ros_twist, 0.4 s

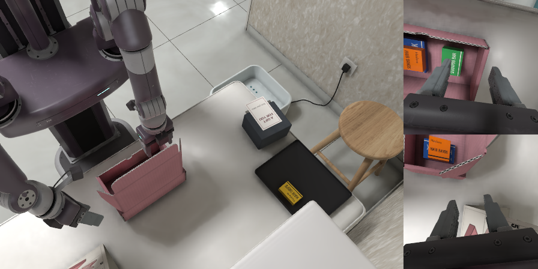R 428 -136 878, 20 37 -91, 91 28 31, 44. L 329 127 803, 0 -1 -100, 0 100 -1, 65. Base. Camera 781 -77 1754, -37 31 -88, 61 80 2

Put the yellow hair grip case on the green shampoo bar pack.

right_twist: {linear: {x: 0.000, y: 0.001, z: 0.000}, angular: {x: 0.00, y: 0.00, z: 0.00}}
right_gripper: {position: 0.044}
left_twist: {linear: {x: 0.055, y: 0.242, z: -0.006}, angular: {x: -0.01, y: -0.02, z: 0.01}}
left_gripper: {position: 0.065}
cmd_vel: {linear: {x: 0.000, y: 0.000}, angular: {z: 0.000}}
